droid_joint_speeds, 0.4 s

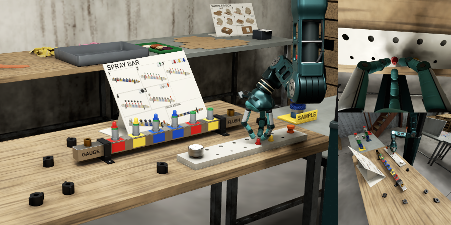R joints 48 -19 117 40 -99 92, 255 -91 56, 0 0 -100, -69 -72 0, 23, tips 0 -19 152, 17 10 152, -17 10 152. Torso joints 823. Base. Camera -575 1468 647, 59 -76 -28, -79 -62 0

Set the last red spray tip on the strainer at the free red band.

[0.00, 0.01, -0.13, -0.01, 0.10, -0.08, 0.93, 0.000, 0.013, 0.000, -0.012, -0.006, 0.000, 0.012, -0.006, 0.000, 0.000, 0.000, 0.000, 0.000]
